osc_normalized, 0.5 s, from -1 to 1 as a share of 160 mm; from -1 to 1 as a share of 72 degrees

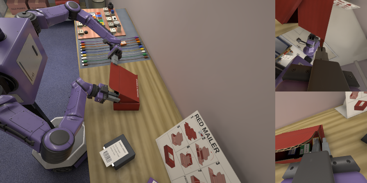R 515 -109 112, 87 -9 -49, -11 -99 -2, 12. L 513 97 188, -8 -100 0, 60 -5 80, 2. Base. Camera 489 -613 832, 16 59 -79, 98 -15 9

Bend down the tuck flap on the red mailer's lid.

[-0.007, -0.393, 0.077, 0.183, 0.294, 0.071, -0.06, 0.000, 0.000, 0.000, 0.000, 0.000, 0.000, 1.00, 0.000, 0.000, 0.000]
